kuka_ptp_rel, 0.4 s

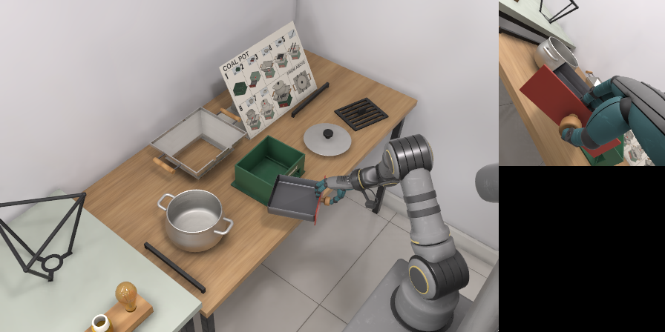R joints 26 39 -21 114 97 60 -144, 461 -178 166, 29 13 -95, 86 39 32, 28, tips 13 18 104, 18 58 106, 4 59 106. Torso joints 577. Base. Camera -46 767 1396, 45 -53 -72, -76 -65 0

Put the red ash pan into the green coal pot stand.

PTP_REL {A1 7.36, A2 14.79, A3 2.18, A4 -10.51, A5 10.03, A6 0.43, A7 -4.12}
GRIP(13.5)
